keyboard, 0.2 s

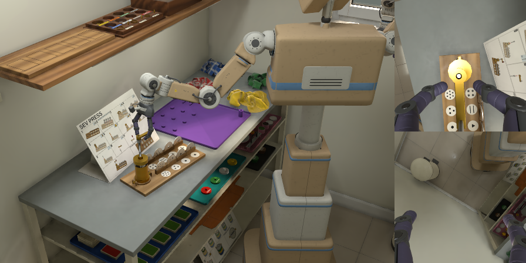R 909 868 2100, 0 100 0, -100 0 2, 126, tips 0 -74 146, 0 74 147. L -244 1033 1627, -19 96 -20, -73 0 68, 37, tips 0 27 146, 0 -27 146. Base. Camera 1285, 0 53 85, 100 0 0

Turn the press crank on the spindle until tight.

L> r14 s1 i1 e6 l2
